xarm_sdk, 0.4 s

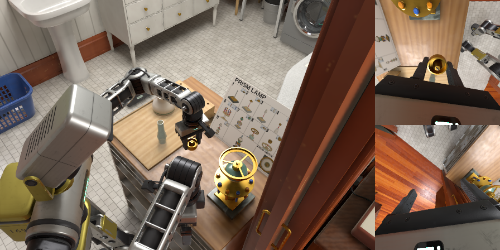R 389 -109 399, 0 0 -100, 0 100 0, 110. L 429 250 244, -1 -1 -100, -90 -44 1, 44. Base. Camera 378 -453 1151, 3 66 -75, 100 -5 0
right.set_servo_cartesian([388.5, -109.3, 398.6, -180.0, 0.0, 179.9])
right.set_gripper_position(850)
left.set_servo_cartesian([428.8, 249.7, 243.8, 179.3, 0.0, -63.9])
left.set_gripper_position(338)
base.move(0.0, 0.0, 0.0)

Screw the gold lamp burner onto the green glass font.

right.set_servo_cartesian([388.6, -109.6, 398.5, -180.0, 0.0, 179.9])
left.set_servo_cartesian([519.8, 191.5, 295.2, 179.9, 0.0, -41.9])
left.set_gripper_position(244)
base.move(0.1, 0.0, 0.0)
